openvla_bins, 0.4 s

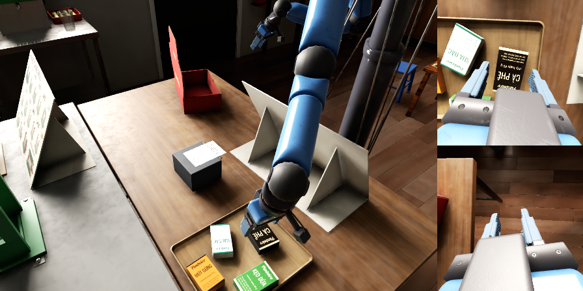R 186 -487 1432, -38 43 82, 69 -45 56, 40. L 104 197 743, -13 57 81, 90 -27 34, 75. Base. Camera 676, 0 -78 -63

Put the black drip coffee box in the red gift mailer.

128 128 128 128 128 128 109 128 142 143 129 127 129 203 128 128 128
